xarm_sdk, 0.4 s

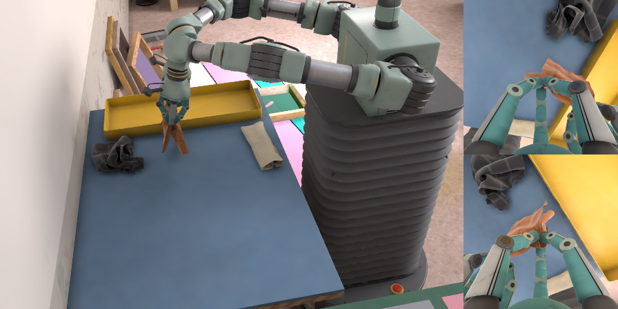R 636 -161 162, 23 0 -97, -89 -40 -21, 4, tips 0 -12 146, 4 3 147, -11 6 144. L 648 -58 161, 22 0 -97, 79 -59 18, 3, tips 0 13 146, 4 -2 147, -11 -5 146. Base. Camera 619 1151 961, -10 -78 -62, -98 16 -5
right.set_servo_cartesian([635.5, -161.1, 162.3, -168.0, -5.3, -66.9])
right.set_gripper_position(22)
right.move_thumb(0.0, -11.9, 145.9)
right.move_index(3.8, 2.6, 146.6)
right.move_middle(-11.1, 6.5, 144.0)
left.set_servo_cartesian([648.1, -58.5, 161.5, 169.4, -7.5, 54.5])
left.set_gripper_position(20)
left.move_thumb(0.0, 13.0, 146.0)
left.move_index(3.7, -1.6, 147.0)
left.move_middle(-10.9, -5.3, 146.3)
base.move(0.0, 0.0, 0.0)

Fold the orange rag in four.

right.set_servo_cartesian([650.5, -192.3, 155.5, -167.3, -7.8, -60.2])
right.set_gripper_position(25)
right.move_thumb(0.0, 4.2, 137.1)
right.move_index(-17.2, -10.0, 129.9)
right.move_middle(5.4, -3.0, 133.4)
left.set_servo_cartesian([650.7, -88.2, 155.1, 167.0, -7.0, 61.6])
left.set_gripper_position(55)
left.move_thumb(0.0, -3.5, 136.8)
left.move_index(-19.1, 11.2, 129.3)
left.move_middle(10.5, 6.3, 131.9)
base.move(0.1, 0.0, 0.0)
